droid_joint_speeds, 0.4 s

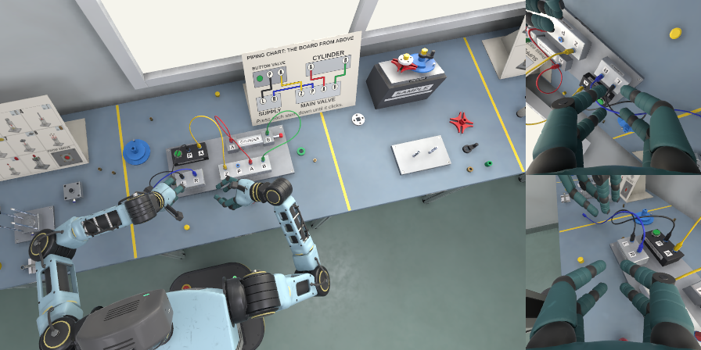R joints -9 36 13 127 87 -82 43, 403 -184 142, 28 78 -56, 94 -35 -1, 18, tips 19 -17 131, 19 17 131, -19 17 131, -19 -17 131. L joints 67 21 -68 117 53 -94 30, 438 -34 172, 39 -25 -89, -50 75 -43, 17, tips 19 17 131, 19 -17 131, -19 -17 131, -19 17 131. Torso joints 673. Base. Camera 113 -252 1302, 27 -6 -96, -22 -98 0

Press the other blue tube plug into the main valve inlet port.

[0.50, -0.35, -0.98, -0.12, -0.53, 0.17, 0.19, 0.84, 0.000, 0.000, 0.000, 0.000, 0.000, 0.000, 0.000, 0.000, 0.000, 0.000, 0.000, 0.000, -0.44, 0.63, 0.81, 0.39, 0.57, 0.14, 0.75, 0.84, 0.000, 0.000, 0.000, 0.000, 0.000, 0.000, 0.000, 0.000, 0.000, 0.000, 0.000, 0.000, -0.001, 0.000, 0.000, 0.000]
